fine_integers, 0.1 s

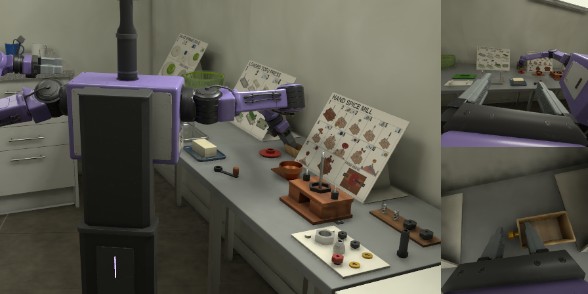R 559 -547 33, 29 -51 -81, -87 -49 0, 44. L 371 322 344, 31 -95 -7, -95 -31 -7, 94. Base. Camera -1737 -388 784, 95 5 -32, 6 -100 3
55930,-54684,3348,23522,-13713,7689,4381,37085,32247,34395,14725,-11451,14416,9400,0,0,0

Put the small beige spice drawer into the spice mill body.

55929,-54731,2991,23524,-13720,7703,4381,37063,32244,34402,14720,-11453,14419,9400,8,0,2
